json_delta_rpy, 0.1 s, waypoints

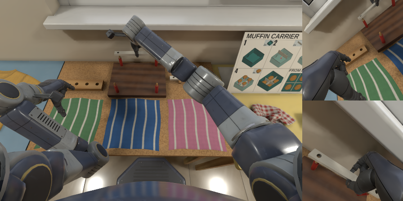R 677 73 121, 3 0 -100, 100 -1 3, 9, tips 15 30 124, 15 62 125, 6 45 63, -10 43 56, -22 42 51. L 369 325 153, 0 0 -100, -100 0 0, 72, tips 15 12 123, 15 -106 124, 6 -44 74, -10 -40 66, -21 -39 60. Base. Head 0 60. Camera 100 1 622, 50 0 -87, 0 -100 0

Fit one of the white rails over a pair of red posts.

{"right": {"position": {"x": 0.1, "y": -0.6, "z": -13.8}, "rotation": {"roll": 0.1, "pitch": 0.0, "yaw": 0.5}, "grip": 0.00, "thumb": {"thumb_x": 1.0, "thumb_y": 13.1, "thumb_z": -3.9}, "index": {"index_x": 2.2, "index_y": -13.7, "index_z": -4.5}, "ring": {"ring_x": -0.1, "ring_y": 0.2, "ring_z": -0.3}, "little": {"little_x": 0.8, "little_y": -1.2, "little_z": 1.3}}, "left": {"position": {"x": 0.7, "y": -0.6, "z": 0.4}, "rotation": {"roll": 0.3, "pitch": 0.2, "yaw": 0.1}, "grip": 0.76, "thumb": {"thumb_x": 0.1, "thumb_y": 0.1, "thumb_z": 0.0}, "index": {"index_x": -0.1, "index_y": -0.2, "index_z": 0.0}, "middle": {"middle_x": 0.0, "middle_y": 0.2, "middle_z": 0.4}, "ring": {"ring_x": 0.0, "ring_y": -0.1, "ring_z": 0.0}, "little": {"little_x": 0.2, "little_y": 0.0, "little_z": 0.1}}, "base": {"forward": 0.2, "left": -0.9, "turn_left": 0.0}, "head": {"pan": -0.5, "tilt": -0.2}}
